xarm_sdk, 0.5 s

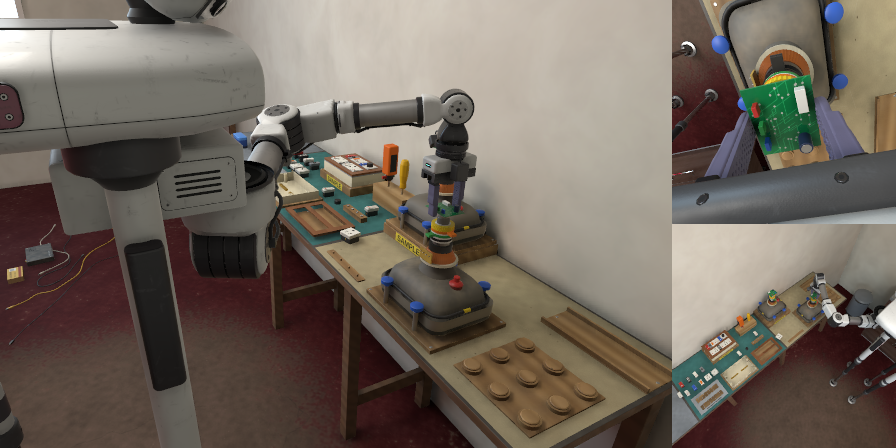R 753 133 1052, 0 -2 -100, 100 0 0, 55. Base. Camera 92 -627 1470, 41 80 -43, 89 -45 2
arm.set_servo_cartesian([752.8, 133.0, 1051.6, -179.9, 1.3, 89.7])
arm.set_gripper_position(422)
base.move(0.0, 0.0, 0.0)

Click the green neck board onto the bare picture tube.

arm.set_servo_cartesian([752.8, 133.1, 1051.6, -179.9, 1.5, 89.7])
arm.set_gripper_position(538)
base.move(0.0, 0.1, 0.0)
